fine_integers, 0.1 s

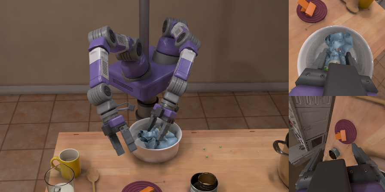R 489 -644 173, 66 -7 -75, -74 11 -67, 94. L 424 -419 81, 0 -62 -79, -100 5 -3, 60. Camera 1342 -1452 1159, -58 61 -54, 73 69 0
48943,-64371,17305,-16763,19248,-7119,9400,42401,-41929,8135,17895,-18989,6517,5977

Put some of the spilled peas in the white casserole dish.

48935,-64359,17328,-16762,19247,-7121,9400,42336,-41853,8435,17892,-18988,6516,5975
